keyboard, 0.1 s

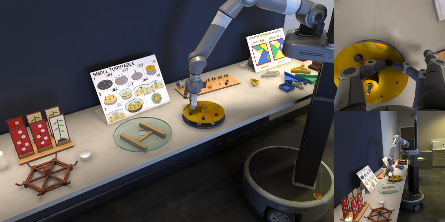R 107 918 1535, -10 99 4, -2 -4 100, 13, tips 0 -20 157, 30 98 175, 0 16 159, -30 103 173. Base. Camera 972, -2 53 85, 100 4 0

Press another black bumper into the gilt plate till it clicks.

> d8 r12 w10 e2 z9 thumb 0 -2 0 index 0 6 -3 middle 0 3 0 ring 0 4 -3
